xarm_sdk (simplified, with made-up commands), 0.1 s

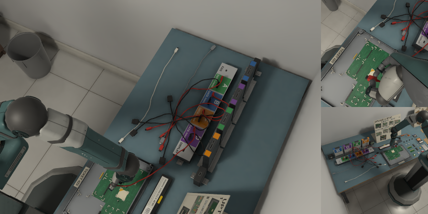R 143 -400 135, -63 29 -72, 74 -4 -67, 3, tips 19 33 106, 19 58 107, 6 45 62. Base. Camera -48 -778 1431, 38 25 -89, 42 -90 -7
arm.set_servo_cartesian([142.8, -400.1, 134.5, -137.2, -11.1, 77.1])
arm.set_gripper_position(29)
arm.move_thumb(18.7, 33.4, 106.1)
arm.move_index(18.5, 58.4, 107.3)
arm.move_middle(6.0, 44.9, 62.3)
base.move(0.0, 0.0, 0.0)

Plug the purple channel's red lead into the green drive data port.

arm.set_servo_cartesian([142.7, -400.1, 134.6, -137.2, -11.1, 77.1])
arm.set_gripper_position(0)
arm.move_thumb(18.3, 37.3, 104.2)
arm.move_index(19.4, 53.5, 104.6)
arm.move_middle(6.0, 44.9, 62.2)
